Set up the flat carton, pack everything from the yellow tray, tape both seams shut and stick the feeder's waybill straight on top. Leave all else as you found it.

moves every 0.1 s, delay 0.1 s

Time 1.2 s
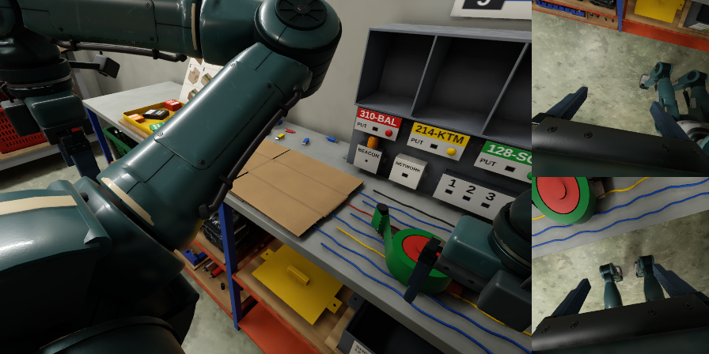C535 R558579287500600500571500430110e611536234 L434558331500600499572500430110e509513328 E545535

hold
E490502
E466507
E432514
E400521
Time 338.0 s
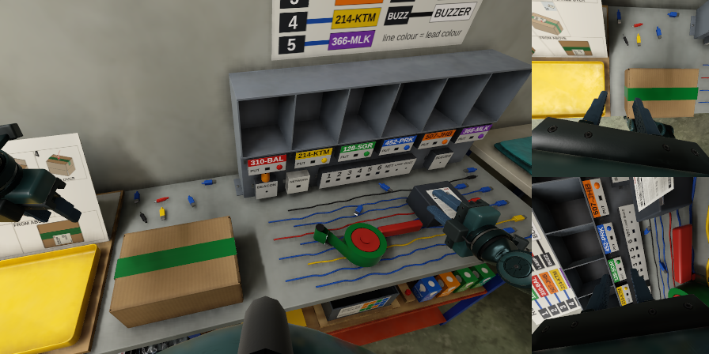C544 R609619353494519598500598480036e633563241 L407598324500597526600500500046e368546246 E500544

R560494477510524497500
R537496485506516498500
R514498495
hold
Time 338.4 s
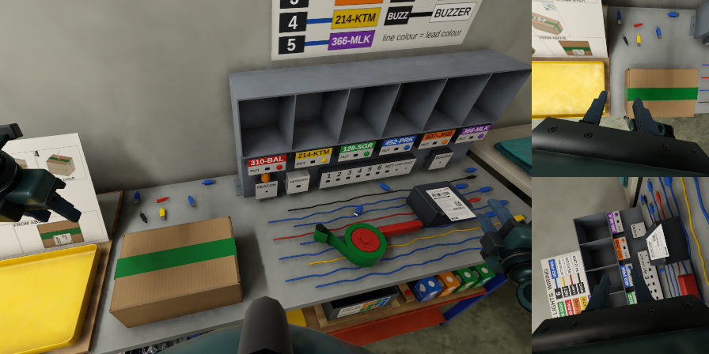C544 R628617345522508597498600493036e633562239 L407598324500597526600500500046e368546246 E500544

hold
hold
hold
R499500500
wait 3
R503522504
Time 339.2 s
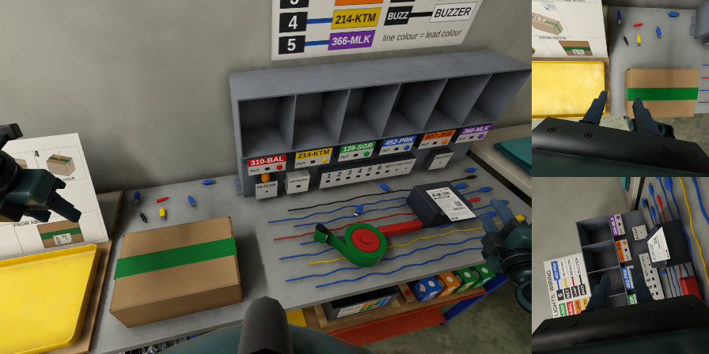C544 R628617345522507597498600493036e633562239 L407598324500597526600500500046e368546246 E500544

R506543508501499500500
R506551510
R505544509500499500500e481535513
R502539508
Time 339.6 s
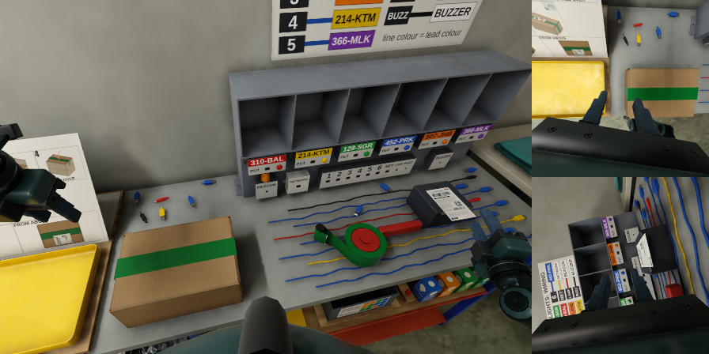C544 R630633349521506598498600494036e626578242 L407598324500597526600500500046e368546246 E500544

R501533507
R500521504
hold
hold
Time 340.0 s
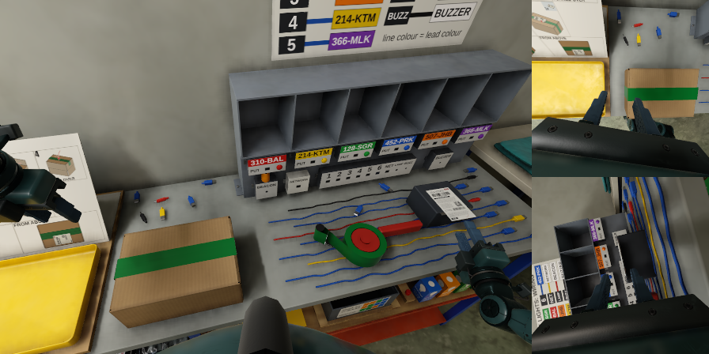C544 R631644351520507598499600494036e621586246 L407598324500597526600500500046e368546246 E500544

hold
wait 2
R501500499
hold
R501500500
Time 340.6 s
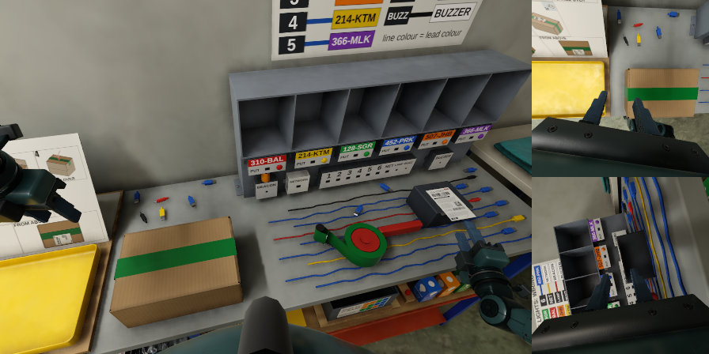C544 R631644351520507598498600493036e621585246 L407598324500597526600500500046e368546246 E500544

hold
hold
hold
R503500507500501500500
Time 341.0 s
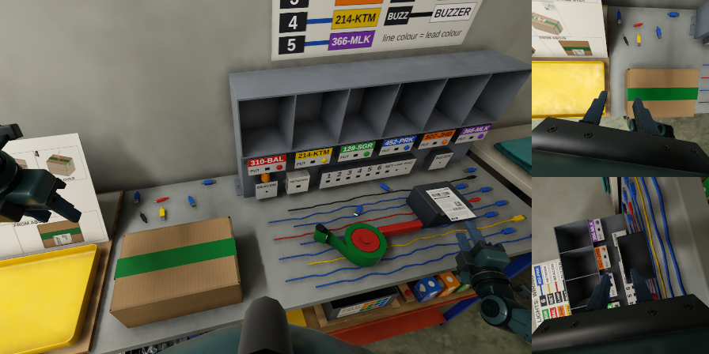C544 R631644351520507598499600493036e621585246 L407598324500597526600500500046e368546246 E500544

R507500514
R507500518500501500500
R506501517
R505502517
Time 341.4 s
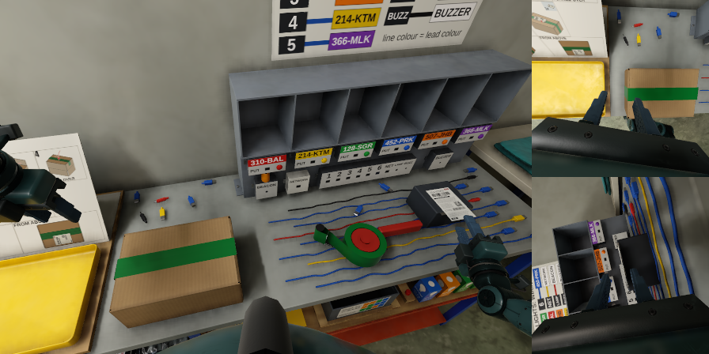C544 R633644357522507597498600494036e619587249 L407598324500597526600500500046e368546246 E500544

R504501516
R502501511
hold
hold
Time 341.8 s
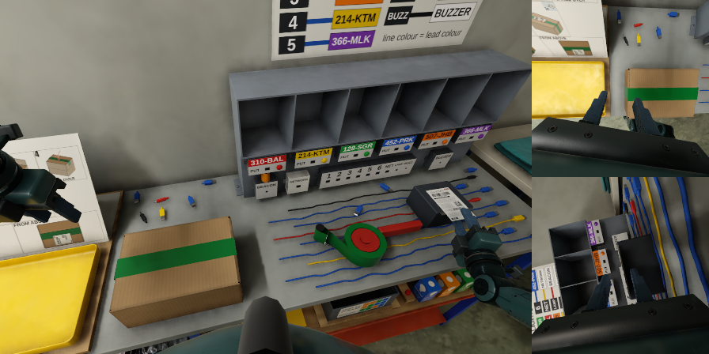C544 R635645362522507597498600493036e616589254 L407598324500597526600500500046e368546246 E500544

hold
hold
R500500500500500500464
hold
hold
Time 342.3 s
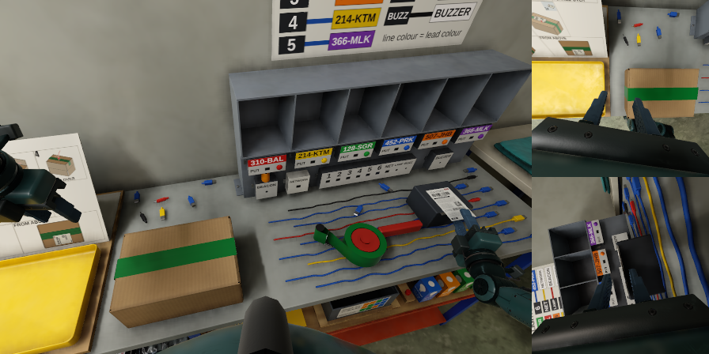C544 R635645362522507597498600493027e616589255 L407598324500597526600500500046e368546246 E500544

hold
hold
hold
hold
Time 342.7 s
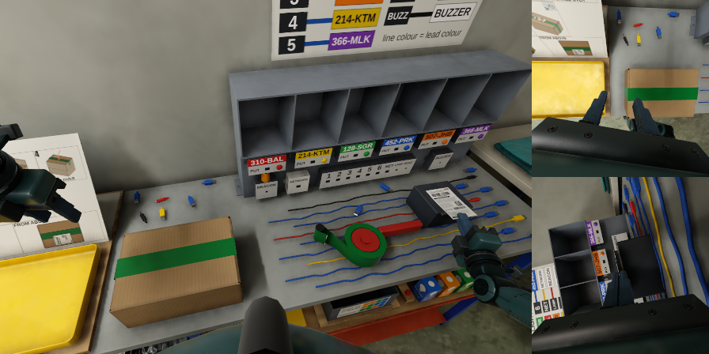C544 R635645362522507597499600493000e616589255 L407598324500597526600500500046e368546246 E500544

hold
hold
hold
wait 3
R500499495 L505502497502511498500
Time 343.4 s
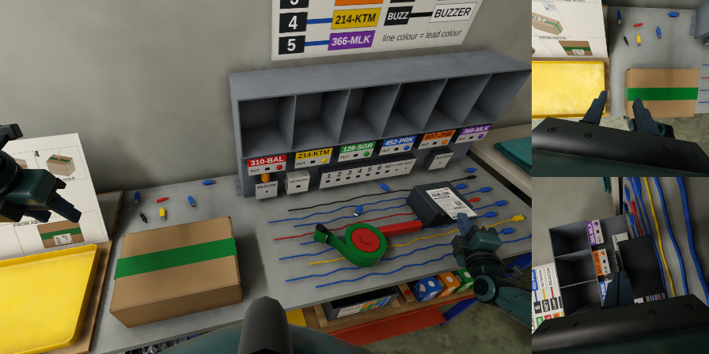C544 R635645362522507597499600493000e616589255 L407598324500597526600500500046e368546246 E500544

R501497490 L510504494505521496500
R502494486 L512505492506526495500
R503488487 L512505492506526495500
R502481489 L512505493506526495500
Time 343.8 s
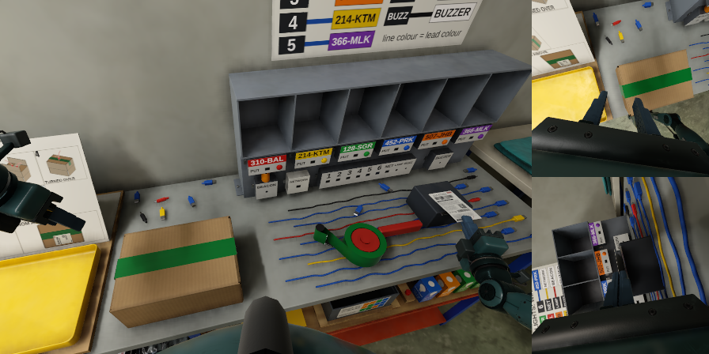C544 R636642357522507597498600493000e620586250 L411600321515594530594495467046e367541240 E500544

R501474490e518477486 L512505492506526495500
R498470490e519474487 L512505491506526495500
R491470490500499500500 L512505491506526495500
R474477490500493500500 L512505491506526495500
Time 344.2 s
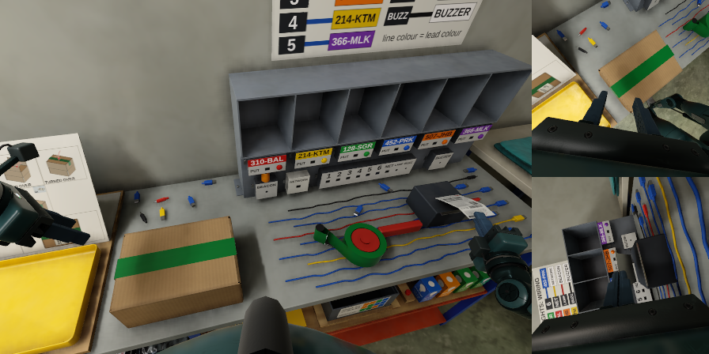C544 R634630353521507597498600493000e627576244 L417602317533590528574493433046e367537236 E500544

R457486490500487500500 L512504491506526496500
R443494490500483500500 L512505490506526496500
R436497490500481500500 L512505490506526495500
R434498489500481500500 L511505490506526495500
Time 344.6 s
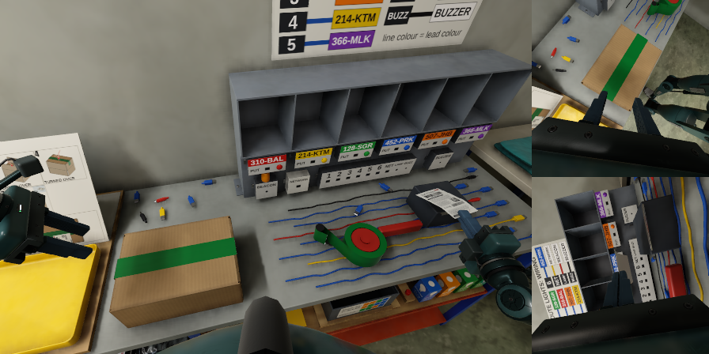C544 R616626349503508600500600492000e630571241 L421604314547586521548496412046e367537236 E500544

R434498489501482500500 L510505490506525496500
R433498488501482500500 L507503493504516497500
R433499488500481500500e497504506
R434498488500481500500
